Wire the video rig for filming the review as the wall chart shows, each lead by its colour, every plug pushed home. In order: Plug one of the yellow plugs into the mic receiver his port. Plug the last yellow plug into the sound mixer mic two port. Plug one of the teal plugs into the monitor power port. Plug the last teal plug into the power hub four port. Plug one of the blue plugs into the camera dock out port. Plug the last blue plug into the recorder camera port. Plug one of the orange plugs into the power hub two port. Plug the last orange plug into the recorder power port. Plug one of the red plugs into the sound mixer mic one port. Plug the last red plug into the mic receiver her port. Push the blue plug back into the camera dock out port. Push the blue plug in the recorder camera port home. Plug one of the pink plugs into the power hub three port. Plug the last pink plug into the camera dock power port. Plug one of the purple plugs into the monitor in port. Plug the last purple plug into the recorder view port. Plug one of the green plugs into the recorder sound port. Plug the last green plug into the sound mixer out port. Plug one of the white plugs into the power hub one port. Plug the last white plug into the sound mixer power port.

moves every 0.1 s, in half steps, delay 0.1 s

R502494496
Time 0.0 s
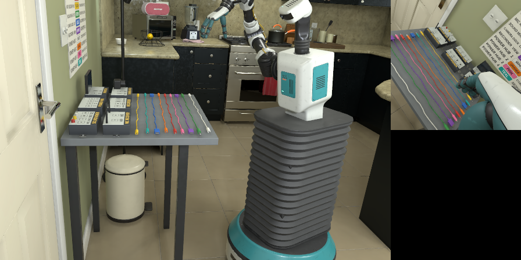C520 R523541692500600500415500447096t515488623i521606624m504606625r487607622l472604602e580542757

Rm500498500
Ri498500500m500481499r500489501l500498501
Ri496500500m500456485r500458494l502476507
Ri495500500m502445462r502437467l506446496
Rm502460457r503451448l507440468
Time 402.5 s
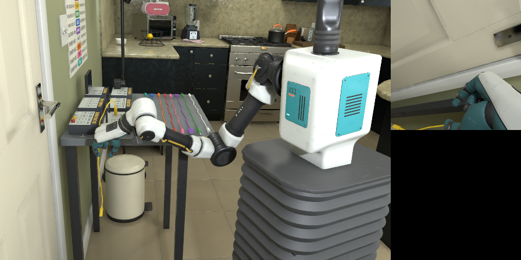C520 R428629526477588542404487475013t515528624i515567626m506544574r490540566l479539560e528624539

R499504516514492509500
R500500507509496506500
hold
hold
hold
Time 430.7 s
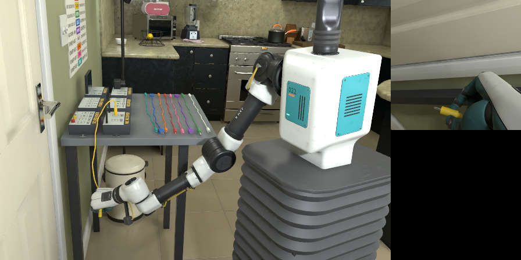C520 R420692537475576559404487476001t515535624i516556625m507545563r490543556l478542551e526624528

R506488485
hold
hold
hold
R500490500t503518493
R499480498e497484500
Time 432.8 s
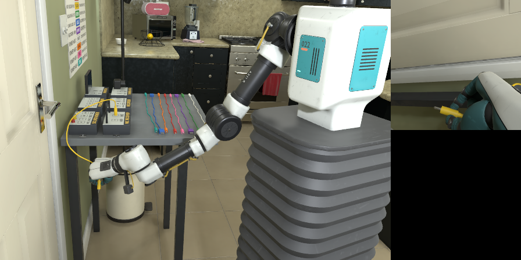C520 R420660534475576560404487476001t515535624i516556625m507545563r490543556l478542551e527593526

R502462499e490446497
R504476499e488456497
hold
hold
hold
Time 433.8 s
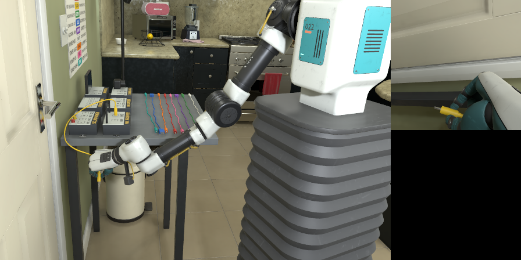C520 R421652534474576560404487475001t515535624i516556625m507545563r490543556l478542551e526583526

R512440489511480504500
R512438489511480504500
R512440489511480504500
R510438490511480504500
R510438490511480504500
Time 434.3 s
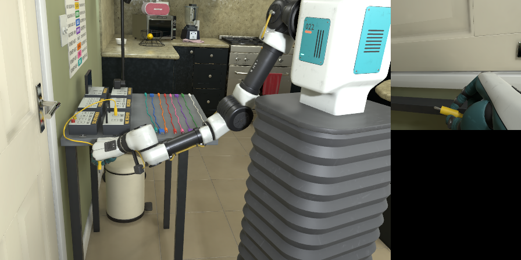C520 R423638531461569561410487458001t515535624i516556625m507545563r490543556l478542551e537588532

R507436492511480504500
R508434494511480504500
R506432498511482504500
R506432498511482504500
R503430500511484504500
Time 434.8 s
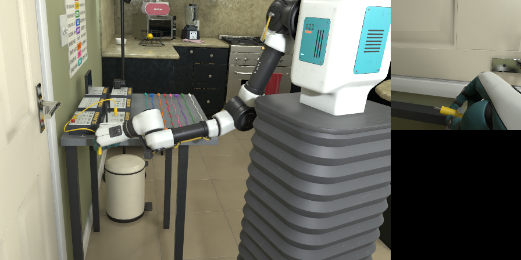C520 R424623530449563559419488442001t515535624i516556625m507545563r490543556l478542551e543589538

R502432503510484503500
R501432504507486502500
R500430507507486502500
R500430510508486504500
R498432511508488504500
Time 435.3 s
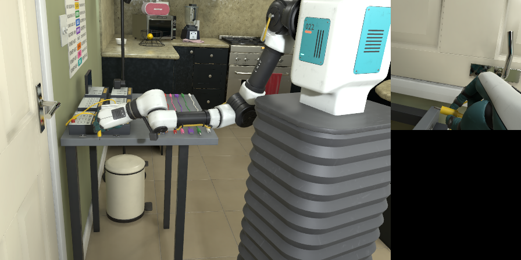C520 R424607531439557556428491431001t515535624i516556625m507545563r490543556l478542551e544588545

R497434512507488502500
R495434514506490501500
R495434516506490501500
R495434516504490502500
R495442514504492502500
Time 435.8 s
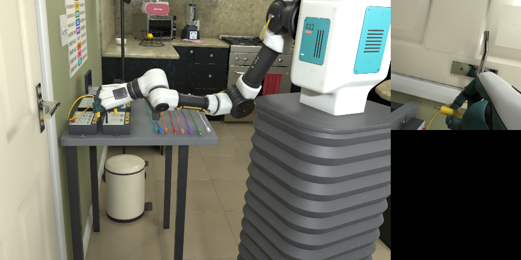C520 R422591534433552552436493424001t515535624i516556625m507545563r490543556l478542551e541583556

R497452510504494502500
R498470504
R500486500501498502500
R502494499
hold
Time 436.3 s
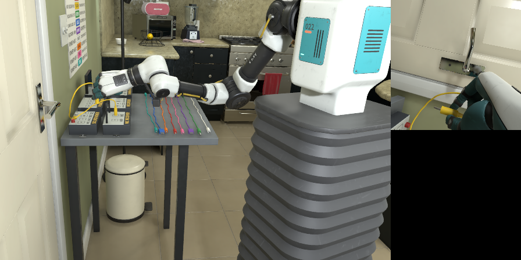C520 R421582537430550550439495421001t515535624i516556625m507545563r490543556l478542551e538578564

hold
hold
hold
R488494514500504500500
R475492534500508500500t502519494i504480492
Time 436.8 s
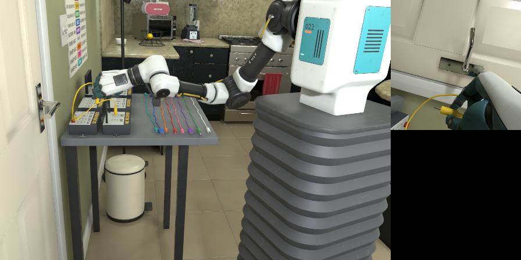C520 R421582537429550550440494421001t515535624i516556625m507545563r490543556l478542551e538578564

R458490554500512500500t502519493
R451494567501516502500
R444496575501518502500
R440498580501518502500
R440502580501518502500
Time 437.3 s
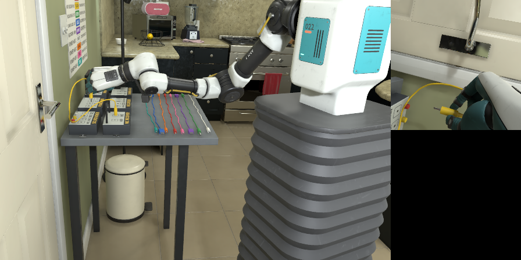C520 R411581551435550558431494428001t515535624i516556626m507545563r490543556l478542551e531573567

R442512579501520502500
R452536566501516502500
R463560551501512502500
R482574529503508500500
R493572510
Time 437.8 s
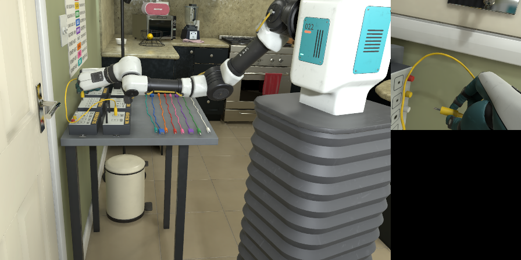C520 R397590570444549567421494439001t515535624i516556626m507545563r490543556l478542551e521571559

R500562500
R503548498
R503524498
hold
hold
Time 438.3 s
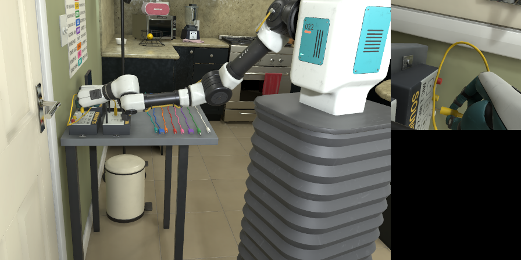C520 R397602571445549568421495439001t515535624i516556626m507545563r490543556l478542551e521573555

hold
R500496503
R496496505
R495498506
R495500506
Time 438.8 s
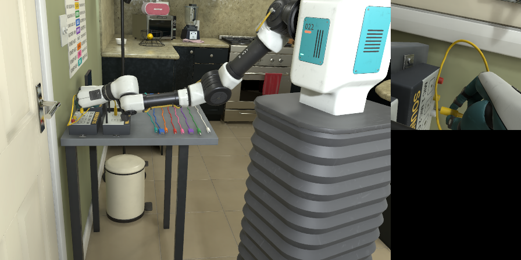C520 R396602571445549568421495439001t515535624i516556626m507545563r490543556l478542551e520572555

R497502502
R500502500
R503504498
R506502498
R509500498
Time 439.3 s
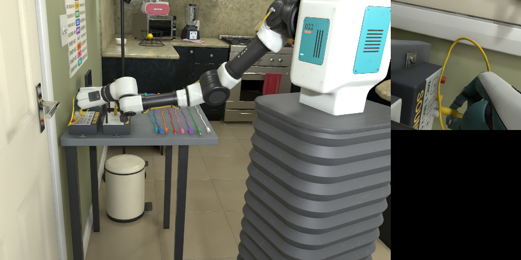C520 R395604572445549568421495439001t515535624i516556626m507545563r490543556l478542551e519572554

R512496499
R513496498
R512496496
R510496497
R508494497
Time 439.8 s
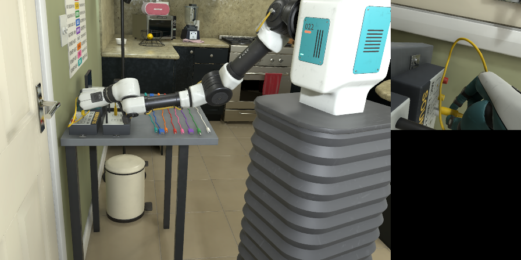C520 R397605572445549568421495439001t515535624i516556626m507545563r490543556l478542551e521573555

R505496496
R501496494
R498496494
R495494494
hold
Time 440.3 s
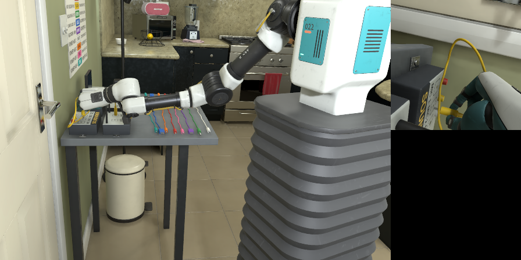C520 R397604571445549568421495439001t515535624i516556626m507545563r490543556l478542551e522573555

R500496497
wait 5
R504496499
hold
hold
hold
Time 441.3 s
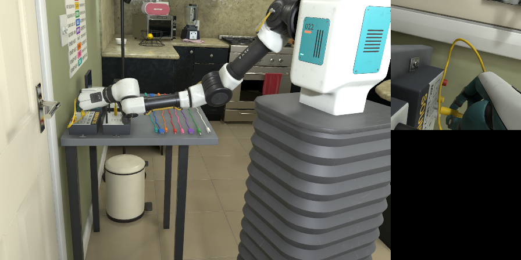C520 R397605571445549568421495439001t515535624i516556626m507545563r490543556l478542551e521573554

R503494500493500498500
R504494502487502492500
R504492502484502489500
R504492502483502488500
R504494502482500489500
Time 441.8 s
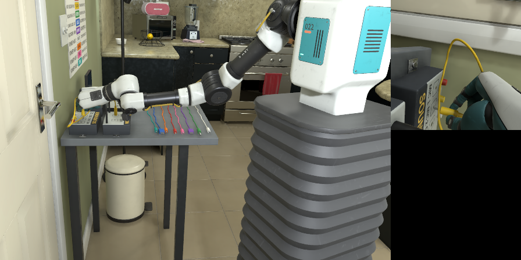C520 R397605571448555565420494440001t515535624i516556626m507545563r490543556l478542551e521572556

R504494502482502489500
R505494504482502489500
R508492501484502489500
R514494499490500493500
R522494496494500495500
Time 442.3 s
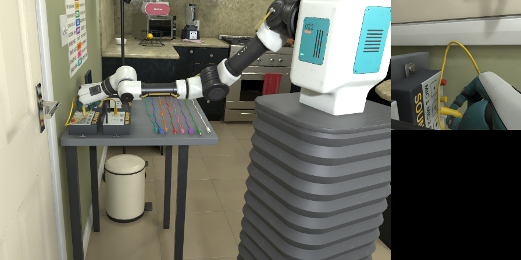C520 R398605572454569556419493442001t515535624i516556626m507545563r490543556l478542551e519569559

R526498495494500495500
R525496493494500495500
R524496495495500496500
R525494493495500496500
R525496493495500496500
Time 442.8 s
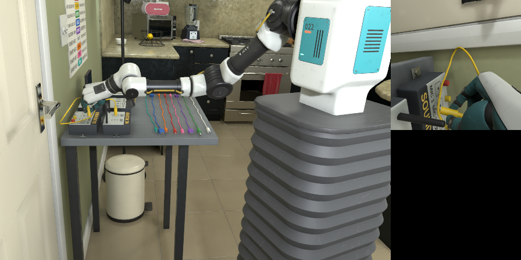C520 R403605571457574552419493442001t515535624i516556626m507545563r490543556l478542551e523569564

R522496496498500497500
R504496499502500499500
R486496501505500504500
R471496502506500505500
R470498503508500507500
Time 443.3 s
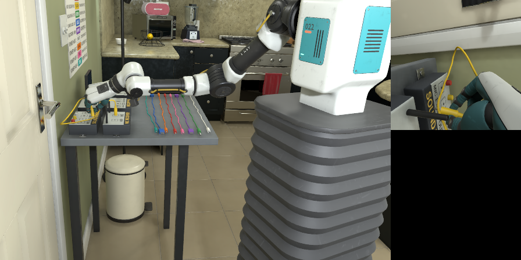C520 R406604570458575551418493442001t515535624i516556626m507545563r490543556l478542551e524569566

R471496505509500508500
R475496504510500510500
R483494500513500510500
R493496498513500510500
R499496496514500512500
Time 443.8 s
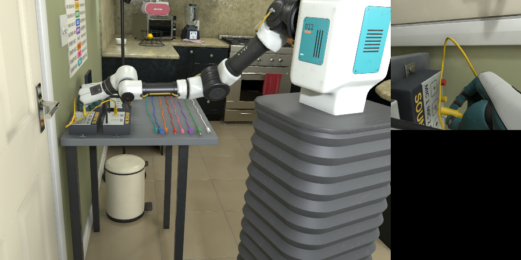C520 R398604571453567558419493442001t515535624i516556626m507545563r490543556l478542551e519570558

R501498494514500512500
R501498494514500512500
R502498496514500512500
R502498496514500512500
R501498494512500509500
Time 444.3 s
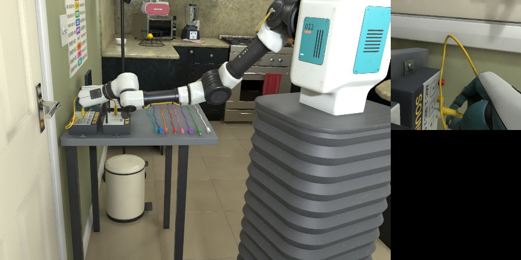C520 R397604571447556564420492441001t515535624i516556626m507545563r490543556l478542551e521572556

R499496496506500505500
R500494497502500503500
hold
hold
hold
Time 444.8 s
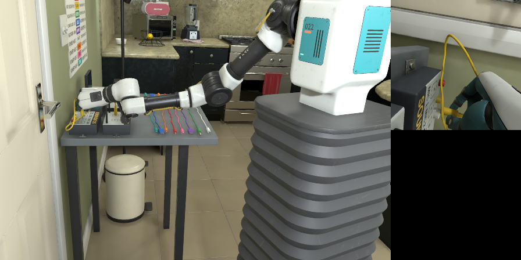C520 R397604570445550567420491441001t515535624i516556626m507545563r490543556l478542551e521573555

R503498500501500502500
R506500501
R504502499500502503500
R503500498
R502502499
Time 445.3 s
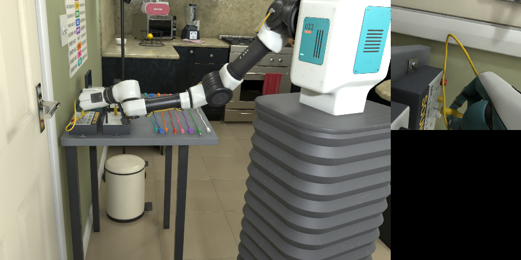C520 R397605571445549567420490441001t515535624i516556626m507545563r490543556l478542551e522573555

R503504500
R504504499
R506504498
R504506499
R506508501
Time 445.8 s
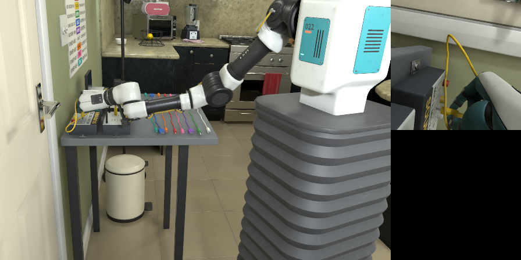C520 R397606571445549567420490441001t514535624i516556626m507545563r490543556l478542551e522573554

hold
hold
R501500502
R500496500
hold
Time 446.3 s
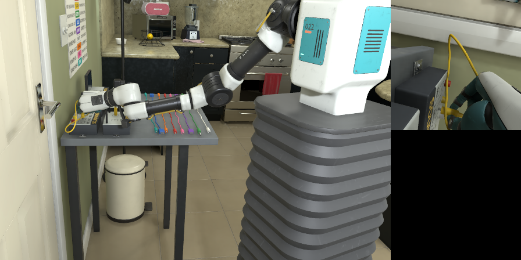C520 R397607571444549567420490441000t514535624i516556626m507545563r490543556l478542551e522574554

hold
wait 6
Rt502517494i503481492m500500501r500500501l500500501
Rt502509497i502491496m500498503r500499502
Rt501499500i500502499m499499506r500499505l501499504
Rt501496501i500506500m499499506r500498505l501498505
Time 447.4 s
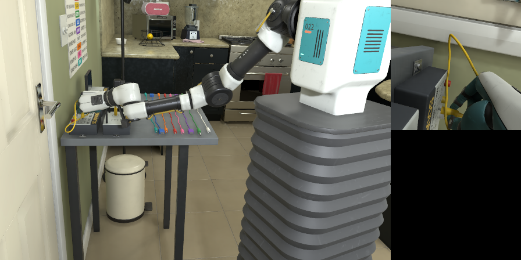C520 R397607571445549567420490441000t514535624i516557626m507545564r490543557l478542552e521573554

Rt501495501i499506500r500499504
Rm500500502
Rt500498500i499501500m500500502r500500502l500500502
Rm500500502r500500502
Rt500501500m500500502r500500502l500500502
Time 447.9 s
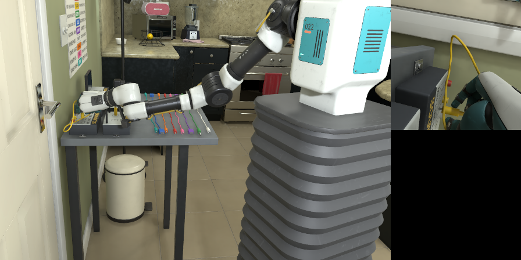C520 R397607571445549567420490441008t515531625i515563625m506544570r490541563l478540557e521574554

Rm500500502r500500502
R503490500495500496500m500500502
R501484502488498491500m500500502r500499502l501499501
R501480502482498486500t500499500
R501478502477496482500
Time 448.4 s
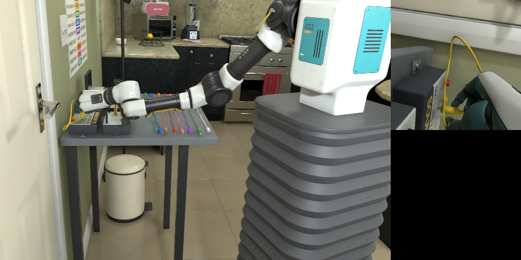C520 R397606571446553565420490441007t515532625i515563625m506543573r490540565l478540559e521573555

R501478502473496481500
R501478502472496479500
R501480502473496481500
R501484502482498486500
hold
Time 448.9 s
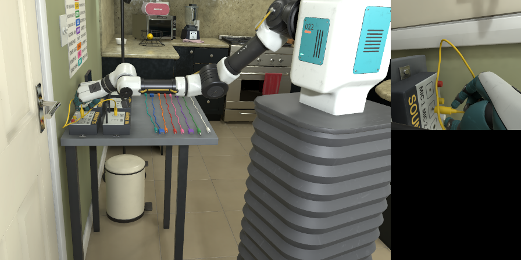C520 R397603571454573550420490441008t515531625i515563625m506544574r490540566l479539560e518567560

hold
R503496498
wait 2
Rt500502500i500498500
Rt500506500i501495500
R500496497i501495500
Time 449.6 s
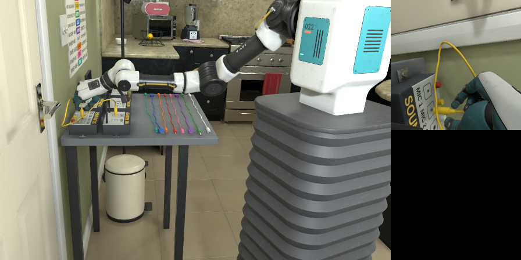C520 R397603571456576547420491441006t515532625i515562626m506544574r490540566l479539560e517566561

Rt500505500i501494500
Rt499505500i500494500
Rt500505500i500499500
Rt500505498i501494498
Rt502514495i503483494m500500498r500501498l500500498
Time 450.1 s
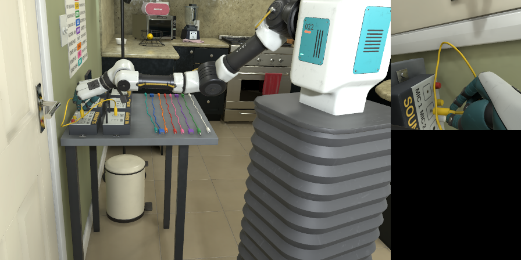C520 R397603571456576548420490441000t515538625i516558626m506544574r490540566l479539560e517566561

Rt502522491i504475490m500500497r500500497l500500497
Rt503524490i505474489m500500497r500500497l501500497
Rm500500497r500500497l501501497
Rm500500497r500500497
Rm500500497r500500497l500500498
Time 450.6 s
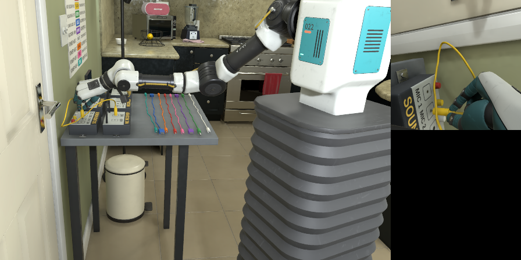C520 R397602571456576547420490441000t514539624i516555626m506543570r490540562l479540556e517566561

Rt503523490i505477489m500500497r500500497l500500498
R504500499t502516494i503483493m500500497l500500498
R506504498t501511496i502488495m500500497r500501497l500501498
R508508497m500500497l500501498
R508512497t502515495i503485494m500501498
